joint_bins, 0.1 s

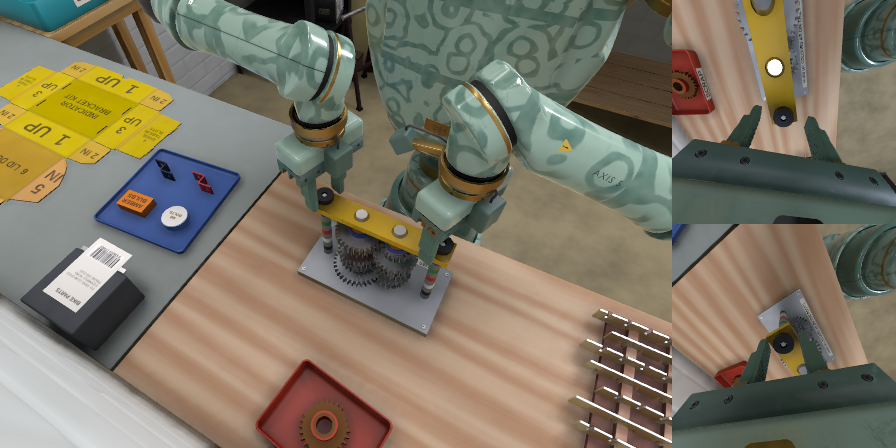R joints 85 30 -86 111 -134 112 153, 405 -92 174, -1 1 -100, -95 32 1, 41. L joints 70 27 -67 112 126 -139 -161, 403 95 180, 0 0 -100, -93 37 0, 61. Torso joints 389. Base. Camera 726 119 625, -50 -30 -81, -49 87 -2

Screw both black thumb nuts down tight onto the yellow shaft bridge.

135 128 120 128 136 119 98 94 138 130 126 130 139 128 132 141 128 128 128 128
